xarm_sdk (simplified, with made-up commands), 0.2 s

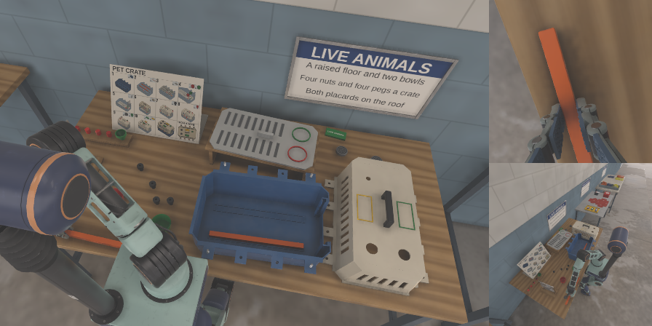R 170 460 29, 1 1 -100, 100 -4 1, 19. Base. Camera -221 -220 1192, 58 6 -81, 17 -98 5
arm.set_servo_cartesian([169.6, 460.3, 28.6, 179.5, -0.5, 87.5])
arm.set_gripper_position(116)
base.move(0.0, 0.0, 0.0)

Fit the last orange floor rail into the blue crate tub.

arm.set_servo_cartesian([170.6, 458.3, 52.6, 179.4, -0.5, 87.5])
arm.set_gripper_position(56)
